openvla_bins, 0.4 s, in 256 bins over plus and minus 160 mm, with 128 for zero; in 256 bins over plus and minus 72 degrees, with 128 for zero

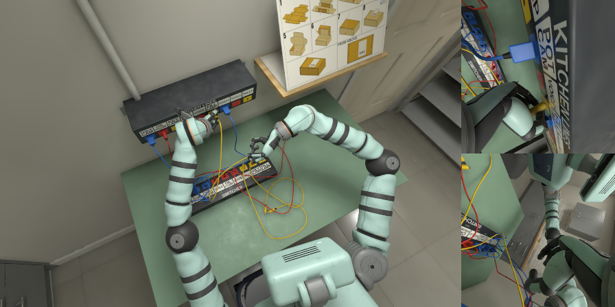R 59 -11 779, -82 5 56, -25 86 -44, 13, tips 14 21 90, 15 57 92, 5 37 62. L -44 -142 819, 50 -74 46, 4 -51 -86, 0, tips 14 -31 89, 16 -46 91, 5 -39 51. Base. Camera 1806, -3 -47 -88

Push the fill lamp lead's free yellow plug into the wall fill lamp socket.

128 127 129 128 128 128 42 128 128 128 128 128 128 128 128 128 130 132 126 128 128 128 0 128 128 128 128 128 128 128 128 128 128 128 128
